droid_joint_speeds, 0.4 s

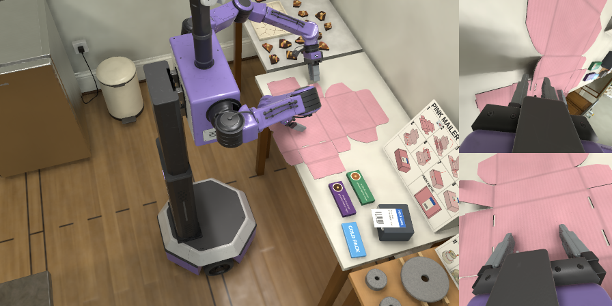R joints 92 -6 42 101 -122 -82 161, 459 24 21, 73 1 -69, 1 -100 0, 94. L joints 78 38 76 60 -29 -70 24, 603 195 74, -1 -58 -82, 1 -82 58, 30. Torso joints 831. Base. Camera -202 -1156 1626, 16 56 -82, 96 -29 -1

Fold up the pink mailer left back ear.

[0.00, 0.00, 0.00, 0.00, 0.00, 0.00, 0.00, 0.00, -0.23, -0.12, 0.22, -0.45, 0.47, -0.33, -0.33, 0.64, 0.000, 0.000, 0.000, 0.000]
